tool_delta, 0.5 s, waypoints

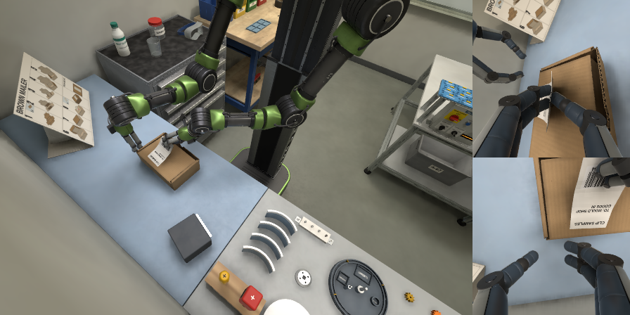R -379 719 546, 1 100 -1, 76 -2 -65, 38, tips 0 -28 145, 12 27 146, -12 27 146. L -244 739 572, -84 54 -5, 44 74 51, 0, tips 0 7 144, 12 -6 146, -12 -6 146. Base. Camera 1711, 5 82 57, 100 -7 0

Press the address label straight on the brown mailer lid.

R500500500500499500501t500500500i500501500m500500500 L503499503502495496500t500491496i500506498m500508497 B500500500
